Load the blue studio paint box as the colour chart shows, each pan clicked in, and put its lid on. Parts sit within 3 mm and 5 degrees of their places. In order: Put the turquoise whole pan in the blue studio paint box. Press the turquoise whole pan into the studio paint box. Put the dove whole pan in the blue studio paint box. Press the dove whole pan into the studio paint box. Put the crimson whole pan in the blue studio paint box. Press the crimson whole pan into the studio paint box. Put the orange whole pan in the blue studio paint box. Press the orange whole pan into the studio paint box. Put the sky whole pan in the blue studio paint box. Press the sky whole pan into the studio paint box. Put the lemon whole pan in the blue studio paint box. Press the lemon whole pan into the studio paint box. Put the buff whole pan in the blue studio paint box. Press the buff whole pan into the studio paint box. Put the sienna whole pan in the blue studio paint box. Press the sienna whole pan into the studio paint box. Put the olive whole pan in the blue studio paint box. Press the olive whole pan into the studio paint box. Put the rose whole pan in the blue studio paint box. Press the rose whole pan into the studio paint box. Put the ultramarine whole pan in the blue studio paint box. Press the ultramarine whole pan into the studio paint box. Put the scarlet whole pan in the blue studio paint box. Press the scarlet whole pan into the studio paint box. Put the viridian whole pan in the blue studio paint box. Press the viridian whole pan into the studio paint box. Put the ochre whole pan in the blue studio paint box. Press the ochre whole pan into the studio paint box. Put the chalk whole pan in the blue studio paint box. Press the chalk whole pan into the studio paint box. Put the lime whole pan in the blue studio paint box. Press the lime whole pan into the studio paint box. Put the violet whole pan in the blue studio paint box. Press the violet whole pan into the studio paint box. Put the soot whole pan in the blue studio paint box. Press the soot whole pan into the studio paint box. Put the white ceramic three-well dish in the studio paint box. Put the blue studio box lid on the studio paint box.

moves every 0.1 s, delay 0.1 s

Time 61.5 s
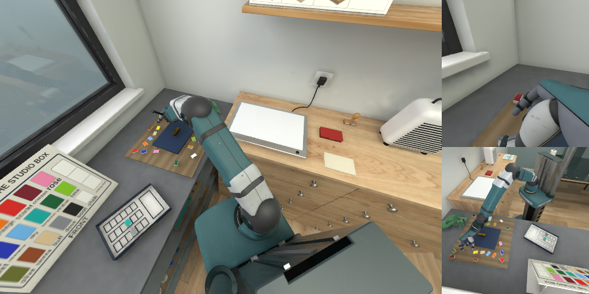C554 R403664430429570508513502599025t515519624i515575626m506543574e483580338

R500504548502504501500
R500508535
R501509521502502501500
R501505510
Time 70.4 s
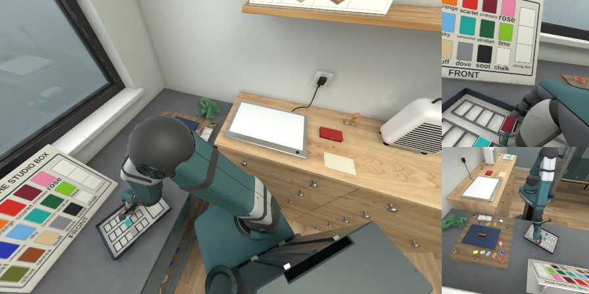C554 R398673291465586464428500570016t515524625i515567626m507544567e477550285

R500500500t500496500i500504500
hold
Rt500499500i500503500
Ri500503500
hold
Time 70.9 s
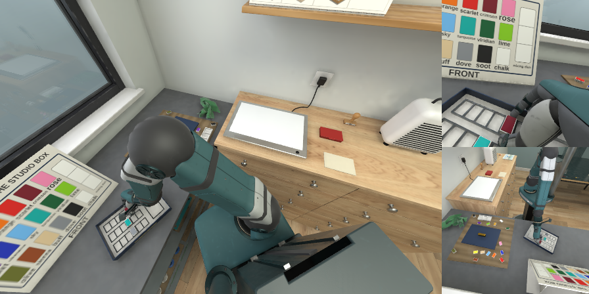C554 R398673291465586464428500570019t515522624i516569626m507544567e477550285

hold
Ri500504500
hold
R500499500
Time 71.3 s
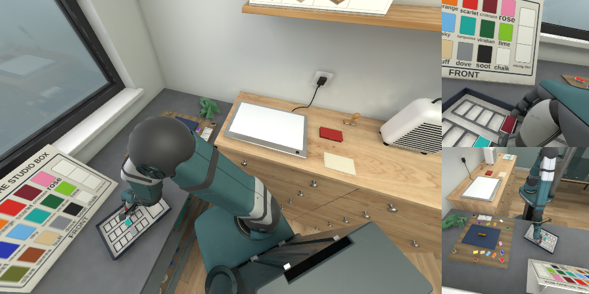C554 R398673291465586464428500570019t515522624i516569626m507544567e477550285

R501495499500499499500i499505500
R502487497500499497500
R505484493499498492500
R509488488498497485500i500499500m500500503
